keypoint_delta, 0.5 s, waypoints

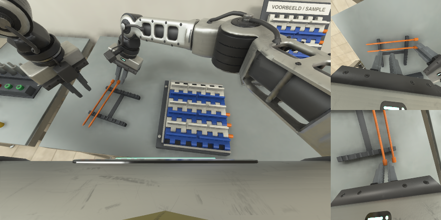R -184 400 345, -44 87 -20, -87 -37 31, 11. L -251 311 227, 0 100 0, 62 0 78, 21. Base. Head 0 63. Camera 432, 0 89 46, 100 0 0

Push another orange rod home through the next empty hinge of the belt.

R579448475496500511506506516 L500500500 B500500500 E500499
